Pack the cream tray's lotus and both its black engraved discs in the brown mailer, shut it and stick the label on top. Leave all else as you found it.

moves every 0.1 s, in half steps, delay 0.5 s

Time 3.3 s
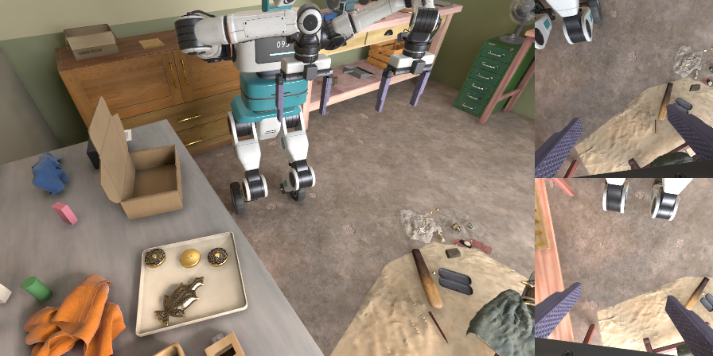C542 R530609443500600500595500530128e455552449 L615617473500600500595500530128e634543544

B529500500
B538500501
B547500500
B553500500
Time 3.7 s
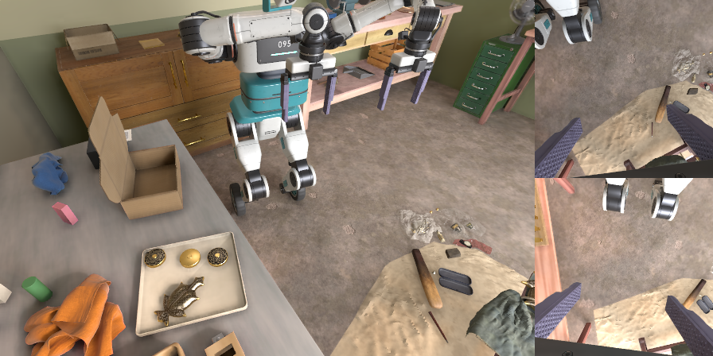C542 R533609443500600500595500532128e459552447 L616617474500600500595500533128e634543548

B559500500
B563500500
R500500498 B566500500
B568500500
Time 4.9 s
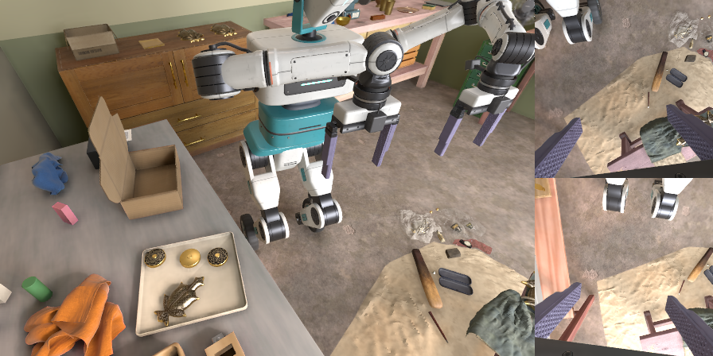C542 R556609376500600500595500532128e480552384 L639617408500600500595500533128e656543484

B524500500
B515500500
hold
B500500496
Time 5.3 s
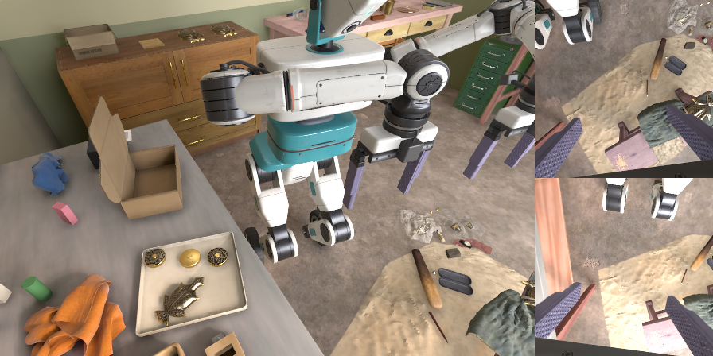C542 R564609352500600500595500532128e490552356 L647617384500600500595500533128e665543457

B499500490
B500500482
B501500475
R498500500 B501500468
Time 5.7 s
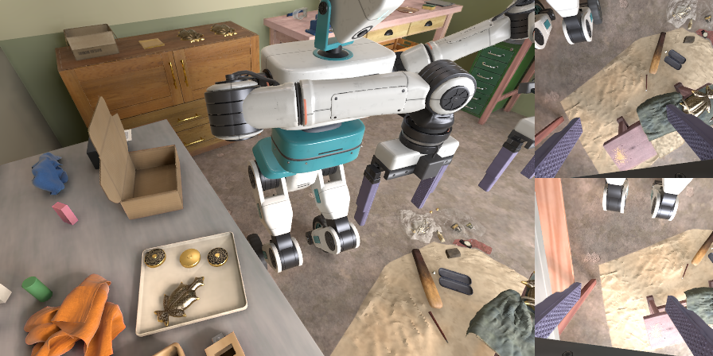C542 R566609345500600500595500532128e492552350 L650617377500600500595500533128e667543450

L498500500 B500500462
L498500498 B500500456
B500500450
B500500444
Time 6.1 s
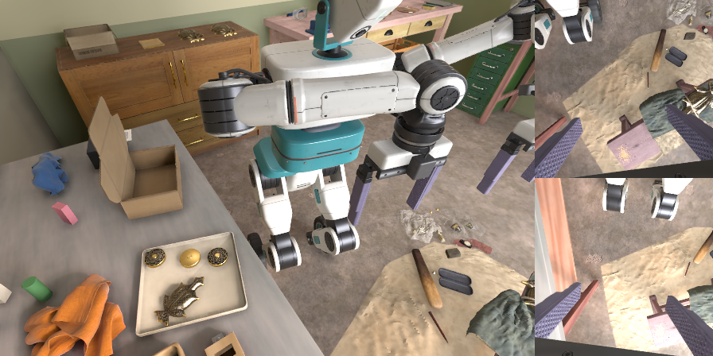C542 R562609345500600500596500529128e489552351 L647617373500600500596500529128e667543447

R498500500 B500500439
B500500434
B500500430
L498500500 B500500426
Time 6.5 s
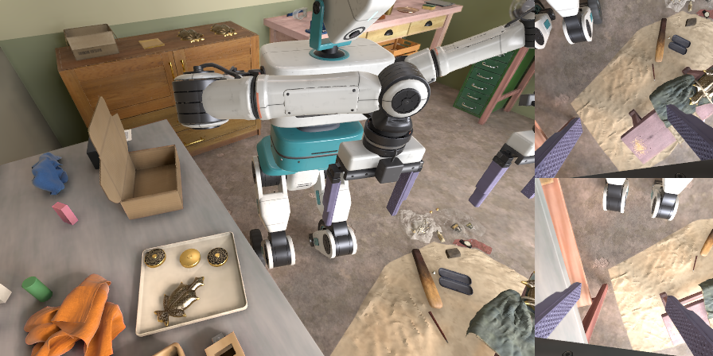C542 R549609343500600500599500517128e477552357 L636617360500600500599500517128e666543432

B500500423
B500500421
B500500419
B500500418
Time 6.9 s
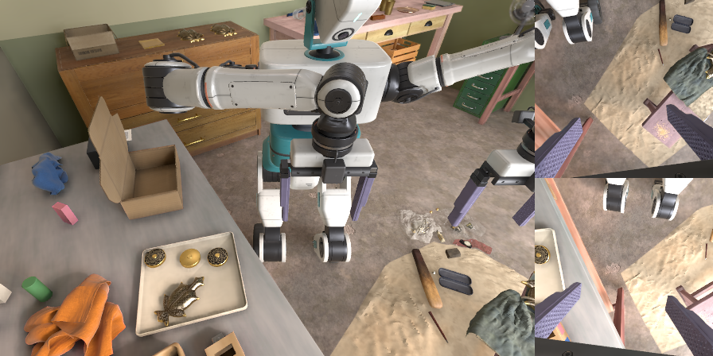C542 R527609343500600500600500498128e461552370 L617617344500600500600500498128e660543409

B500500417
B500500416
B500500417
B500500418
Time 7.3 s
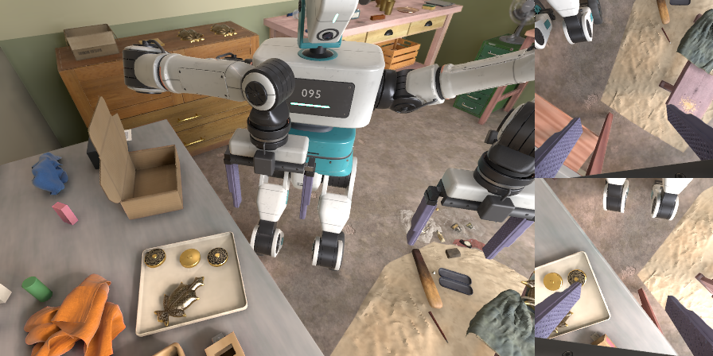C542 R502609349500600500597500474128e444552391 L589617329500600500597500474128e646542382

B500500420
B500500422
B500500424
B500500428
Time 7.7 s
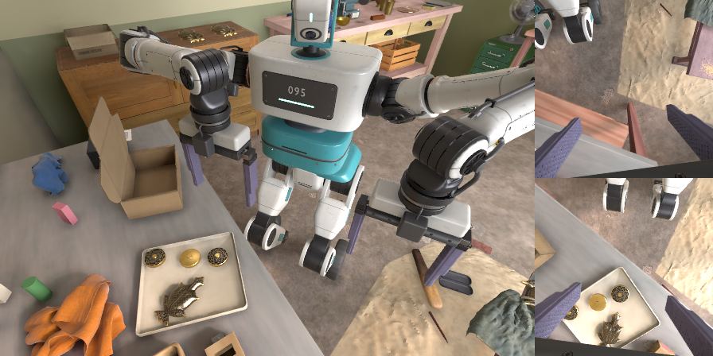C542 R477609362500600500587500451128e431552417 L556617320500600500587500451128e625542358

B500500432
B500500436
B500500441
B500500447
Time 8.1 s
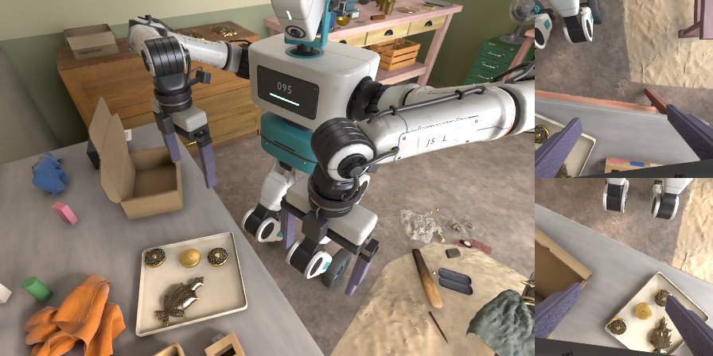C542 R457609380500600500572500431128e426552444 L523617320500600500573500431128e599542340

B500500452
L502500498 B500500458
B500500465
B500500472
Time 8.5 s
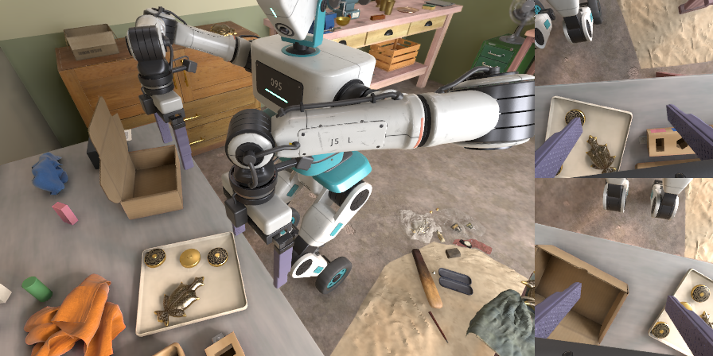C542 R444609398500600500557500418128e427552469 L496617326500600500557500418128e574542330

R500500498 B500500478
B500500485
R502500498 L502500498 B500500492
hold
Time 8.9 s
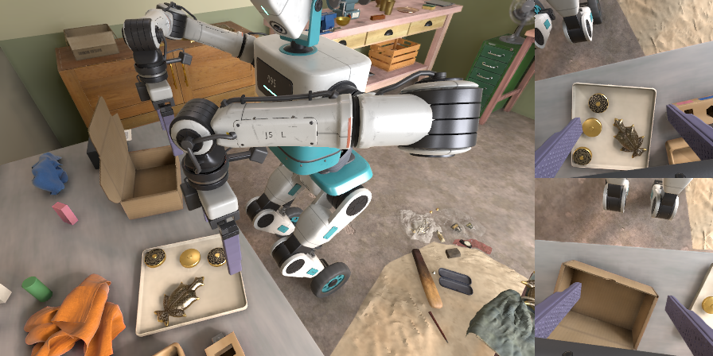C542 R437609412500600500545500411128e430552485 L479617333500600500545500411128e555543326

hold
hold
hold
hold
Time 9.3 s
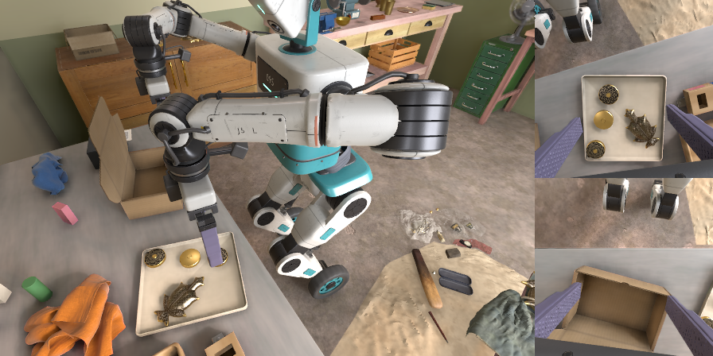C542 R435609418500600500539500408128e433552492 L472617337500600500539500408128e547543325

L500500498
L505498493500498500500
L508494487498496500500
L513492480498494502500
L518490475498490502500e526498500
L523490469498488502500e530496501
L526488466498488502500e535500500
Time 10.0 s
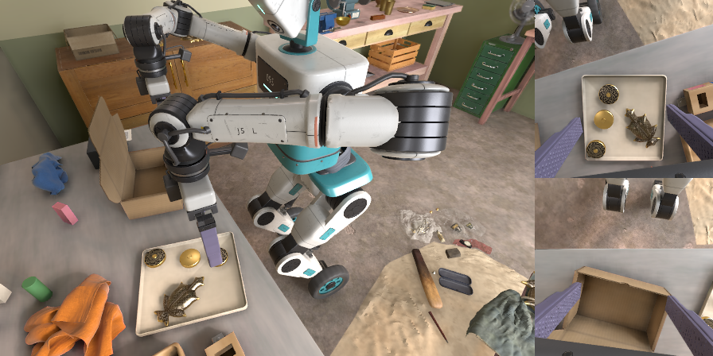C542 R435609418500600500539500408128e433552493 L473617337500600500539500408128e547543325

L530488462498486502500e539506498
L537488461500484502500e543508499
L541490460500484502500e547512500
L543494462499482504500e549518498
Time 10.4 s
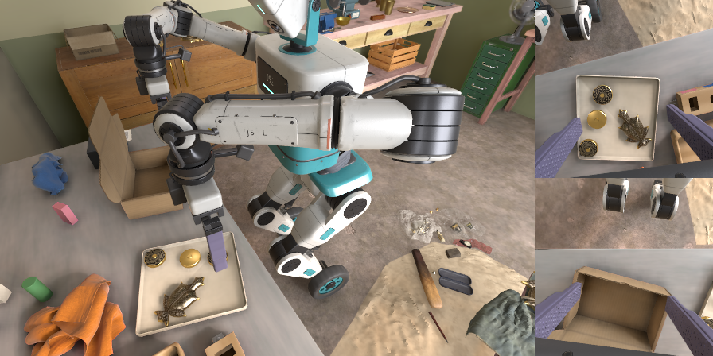C542 R435609418500600500539500408128e433552493 L476615333499600499544499410128e551543325

L544496465501482504500e549522498
L544500469504482503500e547526498
L543506473506484503500e543534497
L542510478508484503500e543536499
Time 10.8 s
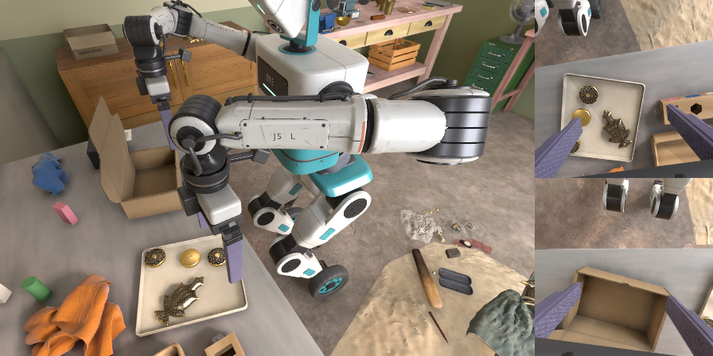C542 R435609418500600500539500408128e433552493 L482613325497600498553500415128e559544324

L537514486508486503500e537538498
L532518493510488502500e531546495
L524522500512490502500e523548494
L517526505512494502500e517554493
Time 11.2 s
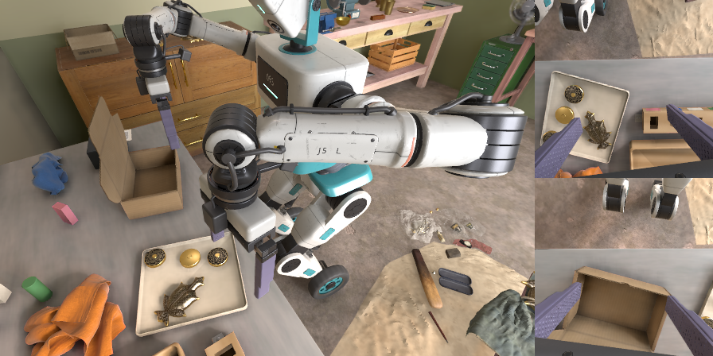C542 R435609418500600500539500408128e433552493 L492612317494600499564503423128e570550324

L508528511510496502500e510556491
L499528518510500502500e500556490
L492524525512504502500e490554488
L485522530510506502500e482552487
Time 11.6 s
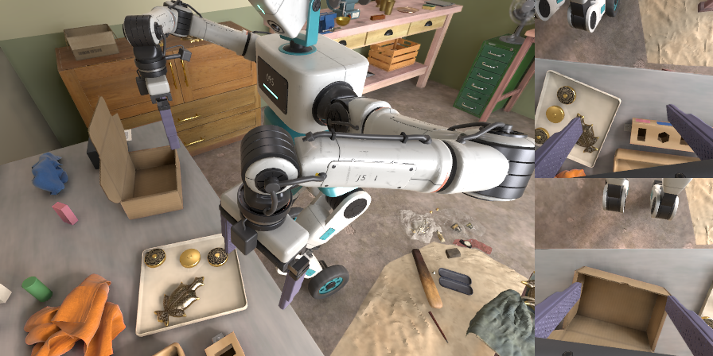C542 R435609418500600500539500408128e433552493 L500615314491599505572510431128e579559323

L476520533508508501500e474554488
Re500498498 L470516536506512501500e462548486
L465512539506516501500e456536485
L459506542504518501500e448528485
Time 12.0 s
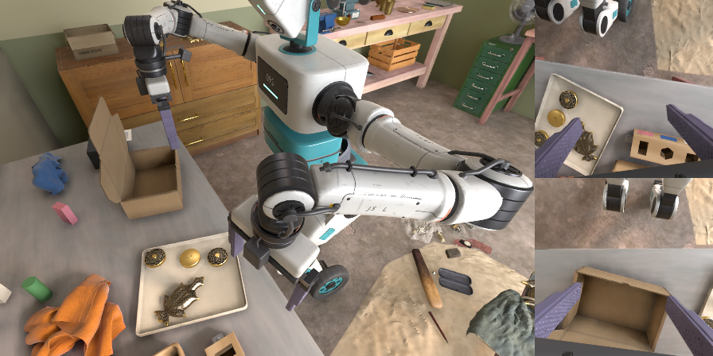C542 R435609418500600500539500408128e433552493 L502620316488598513573518434128e581571321

L457502542500520500500e439526488
L459498542498520500500e439518490
L459496542496522499500e438506492
L461490538494522499500e438496494
